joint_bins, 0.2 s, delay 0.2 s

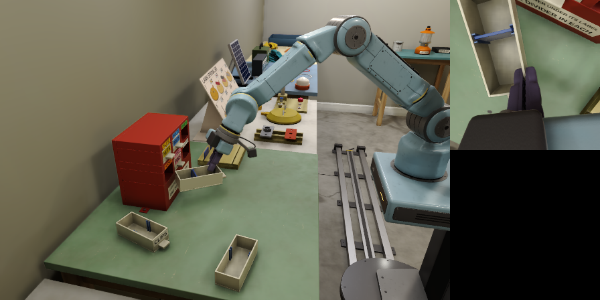R joints -20 46 6 82 1 26 -26, 687 290 91, 41 30 -87, 59 -81 0, 2. Torso joints 504. Base. Camera 449 1073 552, 22 -87 -45, -97 -24 -1

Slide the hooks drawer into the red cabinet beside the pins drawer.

87 133 82 126 132 136 181 0 128 128 128 128
